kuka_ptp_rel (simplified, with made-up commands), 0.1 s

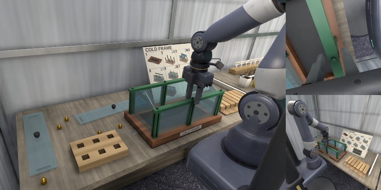R joints -8 3 124 0 53 98, 298 33 155, 0 -1 -100, -100 1 0, 34. Torso joints 535. Base. Camera -154 569 504, 74 -49 -46, -53 -85 6

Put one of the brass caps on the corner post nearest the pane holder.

PTP_REL {A1 -0.15, A2 -0.99, A3 -0.70, A4 0.01, A5 1.70, A6 0.14}
